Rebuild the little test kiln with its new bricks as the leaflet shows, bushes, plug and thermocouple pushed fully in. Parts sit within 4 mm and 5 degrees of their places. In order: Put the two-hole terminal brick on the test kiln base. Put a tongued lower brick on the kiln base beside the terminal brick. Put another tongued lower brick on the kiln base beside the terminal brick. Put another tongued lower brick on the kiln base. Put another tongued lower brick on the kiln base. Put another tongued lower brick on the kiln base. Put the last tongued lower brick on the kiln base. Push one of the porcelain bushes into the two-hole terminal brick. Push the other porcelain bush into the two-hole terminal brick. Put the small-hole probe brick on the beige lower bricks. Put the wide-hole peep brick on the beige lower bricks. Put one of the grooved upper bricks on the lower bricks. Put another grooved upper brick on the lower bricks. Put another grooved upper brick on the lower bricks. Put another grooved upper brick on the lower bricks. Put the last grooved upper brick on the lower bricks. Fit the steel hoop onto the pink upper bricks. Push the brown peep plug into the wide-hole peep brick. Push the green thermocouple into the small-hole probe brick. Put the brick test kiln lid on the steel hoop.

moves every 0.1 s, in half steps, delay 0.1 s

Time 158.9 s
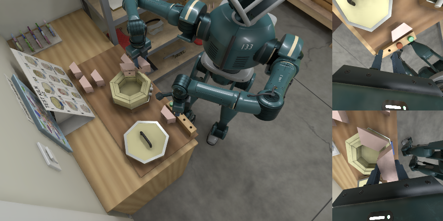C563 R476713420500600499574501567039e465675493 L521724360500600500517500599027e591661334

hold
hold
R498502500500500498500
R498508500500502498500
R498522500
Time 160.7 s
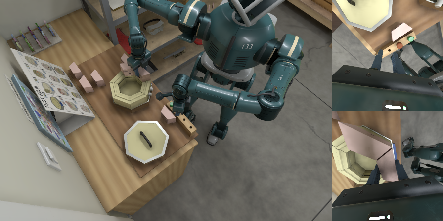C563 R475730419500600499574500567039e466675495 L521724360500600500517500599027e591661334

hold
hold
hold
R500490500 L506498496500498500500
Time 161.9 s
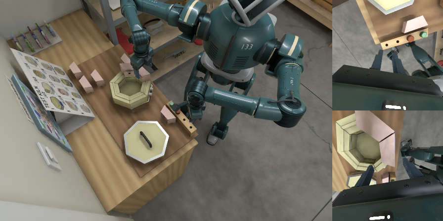C563 R480720412500600499559501580086e461675485 L537723351500600500484500599027e608659326

R555500433500432500500 L591500453502444500500e596490488
R559508427500428500500 L571502463502456498500
R555522431500434500500 L556504469500468498500
R551544435500438500500 L544504475500478498500
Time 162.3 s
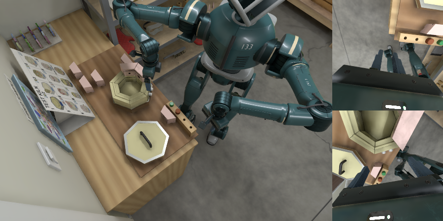C563 R491720399501600499516500599110e455674465 L557723341499600500447499585027e629657323

R555568431500436500500 L536504481500484500500
R559580427498434500500 L524504488500490500500
R557582429498434500500 L512502494
R547570441498442500500
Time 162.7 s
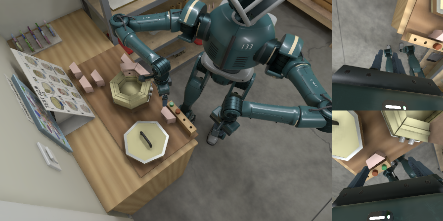C563 R503733384500600500469500595110e455679442 L564724336500600500436500577027e638658323

R533552457498456500500e517520444 L500500500
R520538474498474500500e511512468
R510534486e508510482
R504526494500498500500e504512492
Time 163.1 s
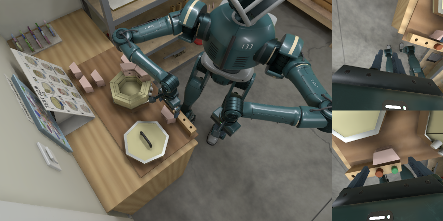C563 R510745374500600500439500579110e459684428 L565724336500600500436500577027e638658323

R502512498
hold
hold
hold
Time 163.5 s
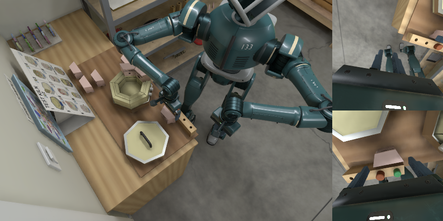C563 R511748373500600500438500579110e460685427 L565724336500600500436500577027e638658323

hold
R498510500
R498522500500502498500
R500534502
R500538500
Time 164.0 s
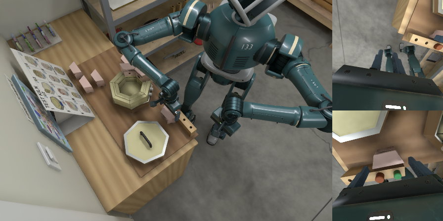C563 R511752373501600500439501579110e460687428 L565724336500600500436500577027e638658323

R500536500
R500528500
R500516500
hold
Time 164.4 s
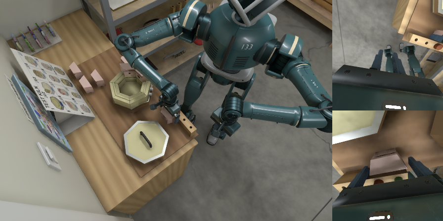C563 R511758373501600500439501579110e460690428 L565724336500600500436500577027e638658323

hold
R500498500500500500474
hold
R500500500
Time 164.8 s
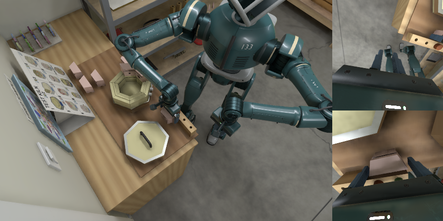C563 R511758373501600500439501579102e460690428 L565724336500600500436500577027e638658323

hold
hold
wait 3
R500484500
R500464500
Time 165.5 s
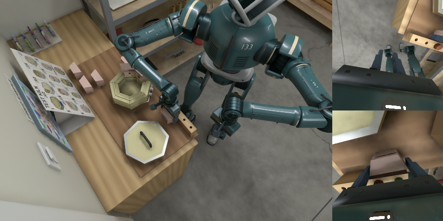C563 R511758373501600500439501579095e460690428 L565724336500600500436500577027e638658323

R500432498
R500408500
R498408500
R494424502500504500500
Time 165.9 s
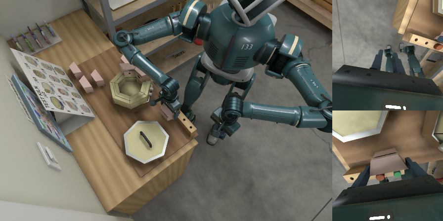C563 R511745373501600499439501579095e459685428 L565724336500600500436500577027e638658323

R482444506500522500500
R468458511500544500500e490474528
R450458515500564500500
R436452517502578500500
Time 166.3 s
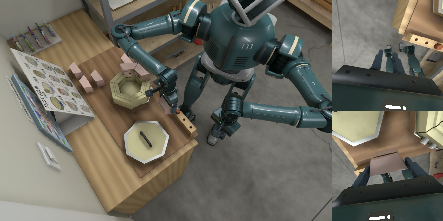C563 R507732374501600499453501588095e458678432 L565724336500600500436500577027e638658323

R432450519502586500500
R432456519500588502500
R430472521500588502500
R430486519500586500500
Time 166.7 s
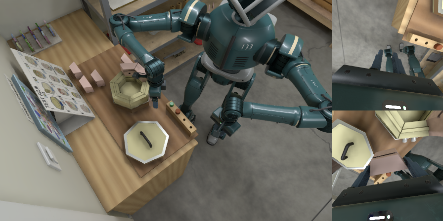C563 R493722379501600499512501599095e455674443 L565724336500600500436500577027e638658323

R434494519500584500500e497496550
R444498517500576500500e499496540
R458500513500560500500e500494528
R468502509500544500500e500502518
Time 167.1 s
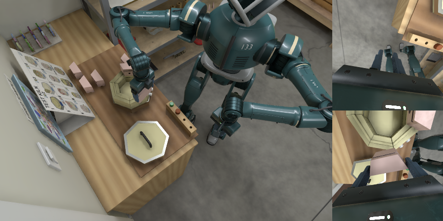C563 R480720383501600499567500575095e454674454 L565724336500600500436500577027e638658323

R470504508500536502500e500504518
R470508508502534502500e500502514
R480514506500522500500
R492520502500508500500
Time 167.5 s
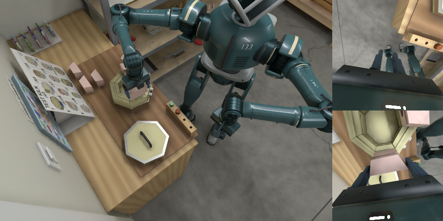C563 R472722385500600499587500549095e455674458 L565724336500600500436500577027e638658323

R498516500
hold
hold
hold
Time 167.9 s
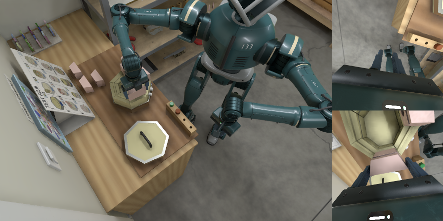C563 R472724385500600499588500548095e455675458 L565724336500600500436500577027e638658323

hold
R500508500
R500518500
R500522502
R500518500
R500516500
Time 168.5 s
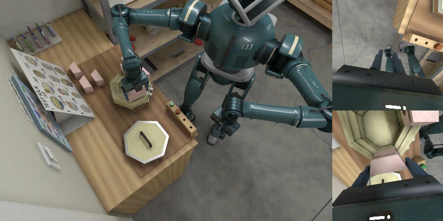C563 R472727385500600499588500548095e455676459 L565724336500600500436500577027e638658323

R500514500500502500500
R500512500
R500510500
hold
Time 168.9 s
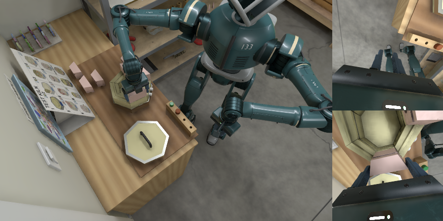C563 R472731385500600499588500548095e455677459 L565724336500600500436500577027e638658323

hold
hold
R500502500500500498510
hold
hold
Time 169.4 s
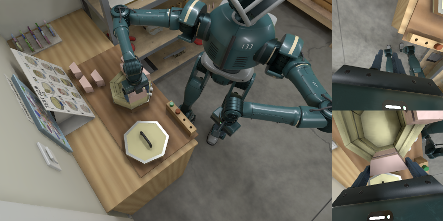C563 R472731385500600499588500547096e455677459 L565724336500600500436500577027e638658323

hold
R500492500
R500476500
R500460502
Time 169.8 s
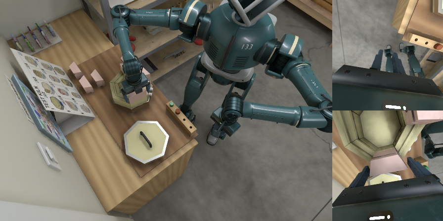C563 R472731385501600499588500547105e455677459 L565724336500600500436500577027e638658323

R498454502
R482458512500498500460
R456468531500498500460
R427478551500496500460
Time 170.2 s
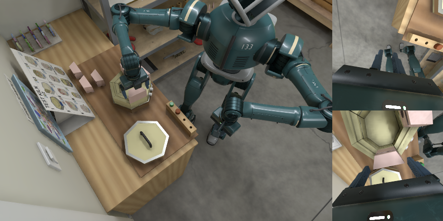C563 R469721387501600499588500548095e455675463 L565724336500600500436500577027e638658323

R405488568500492500465
R393498576500492500500
R387506578502492502500
R391522576502492502500
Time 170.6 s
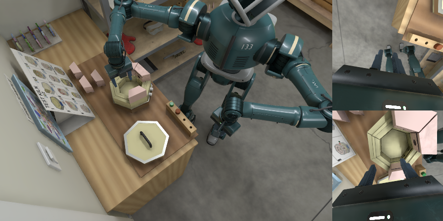C563 R452719400501600498585500552064e457675474 L565724336500600500436500577027e638658323

R397546572500494500500
R403568568500494500500
R407580566500494502500
R413578561500494502500
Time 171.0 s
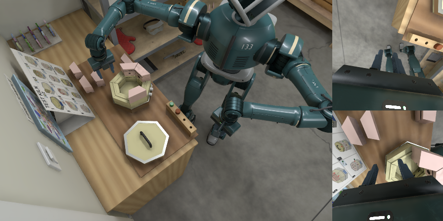C563 R430728415501600499583500556056e461676484 L565724336500600500436500577027e638658323

R417576557500494502500
R433562547500494502500
R454544531
R476522514 L500500500
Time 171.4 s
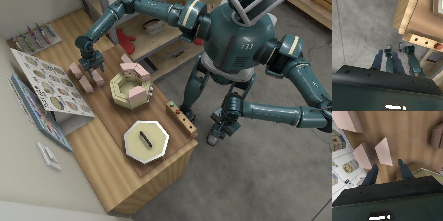C563 R413743428501600499580500559056e461677485 L565724336500600500436500577027e638658323

R490508504
hold
hold
hold
hold
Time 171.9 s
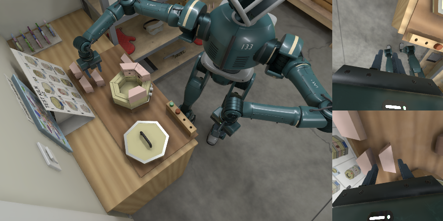C563 R409746430500600499580501560056e461678484 L565724336500600500436500577027e638658323

R500512500
R500524498
R500534498502500500500
R500538498
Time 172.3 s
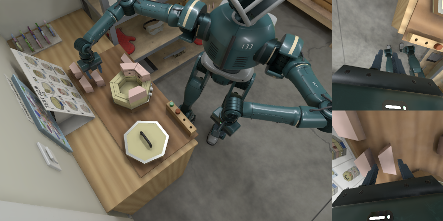C563 R409749430500600499580501560056e460678483 L565724336500600500436500577027e638658323

R500536500
R500530500
hold
R500506500
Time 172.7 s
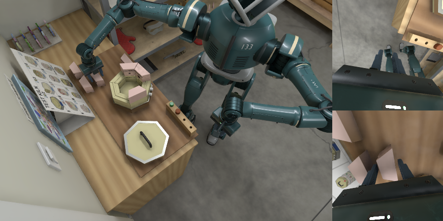C563 R409757430500600500580500560056e460680481 L565724336500600500436500577027e638658323

hold
R500500500500500500474
hold
hold
hold
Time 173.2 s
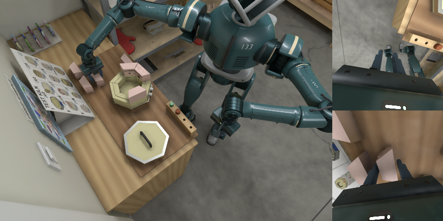C563 R409757430500600500580500560046e460680481 L565724336500600500436500577027e638658323

hold
hold
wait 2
R502484498
R506468498500498500500
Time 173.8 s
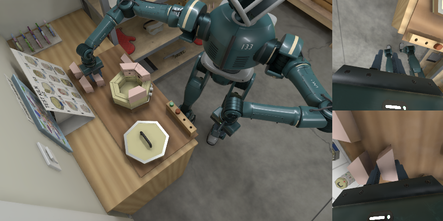C563 R409757430500600500580500560040e460680481 L565724336500600500436500577027e638658323

R510456496500486500500
R516448496500470500500
R526424490500454500500
R534400487500442500500
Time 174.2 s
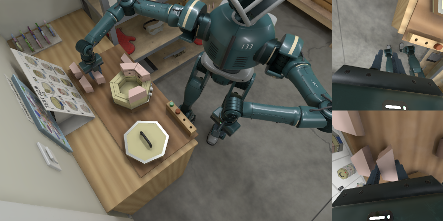C563 R411748429500600499573500568040e461678484 L565724336500600500436500577027e638658323

R542380485500432500500
R544372485500426500500
R546380483500426500500
R546396483500426498500
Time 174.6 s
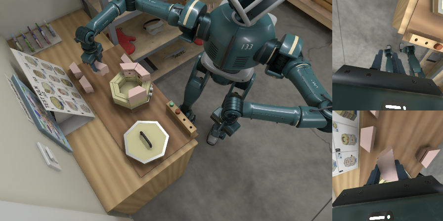C563 R420725426499600499534501594040e463676488 L565724336500600500436500577027e638658323

R548430481500422498500
R552464479500414498500
R554488479500412500500
R552498481500416500500
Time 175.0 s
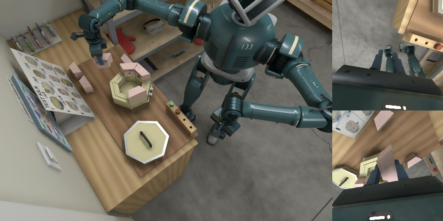C563 R430709422500600498476501597040e462675487 L565724336500600500436500577027e638658323

R540500485500432500500
R530500490500448498500
R528504492500456498500
R526508492500462500500
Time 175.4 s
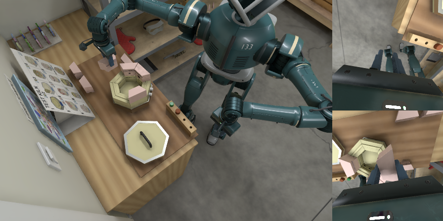C563 R439709419500600498431501572040e462675488 L565724336500600500436500577027e638658323

R518516494500476500500
R510520496500490500500
R504514500
R500504500500500500500
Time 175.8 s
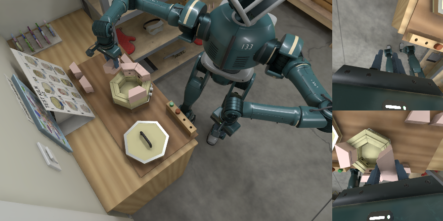C563 R443712417500600499419501558040e463675488 L565724336500600500436500577027e638658323

R500500500
R500500500
hold
hold
R500504500502498500500
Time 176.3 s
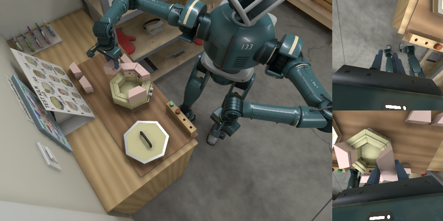C563 R443713417500600499418501558040e463675488 L565724336500600500436500577027e638658323

R500510502
R500522502
R500534500
R502544498
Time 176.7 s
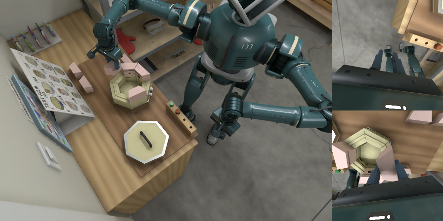C563 R443716418500600499418501557040e463675489 L565724336500600500436500577027e638658323

R502548498
R502542498
R504532498
R504524498
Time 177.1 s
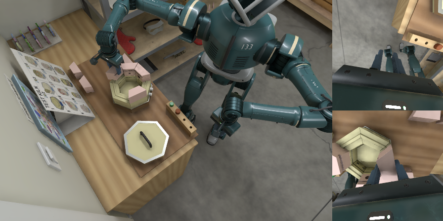C563 R443725417500600500418501557040e463675489 L565724336500600500436500577027e638658323

R502520500
R500516500
R500512500
R500506500
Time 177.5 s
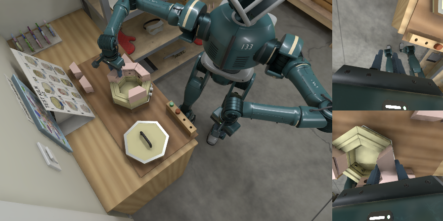C563 R443730417500600499418501557040e463675489 L565724336500600500436500577027e638658323

hold
hold
R500504500500500500511
hold
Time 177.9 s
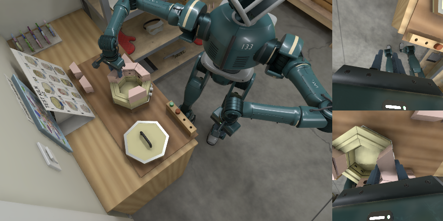C563 R443730417500600499418500557040e463675490 L565724336500600500436500577027e638658323

hold
hold
R500490500
R500476500
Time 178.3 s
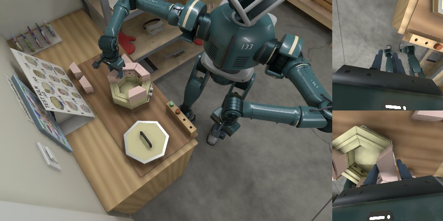C563 R443731417500600499418500557051e463675490 L565724336500600500436500577027e638658323

R498462500500504500506
R492456500500510500500
R480460500502518500500
R466472501502528500500
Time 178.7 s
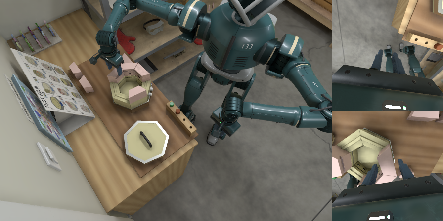C563 R442722417500600499421500561057e463675489 L565724336500600500436500577027e638658323

R460484501500538500500
R462492501500544500500
R458496501500556500500
R442500501500572500500
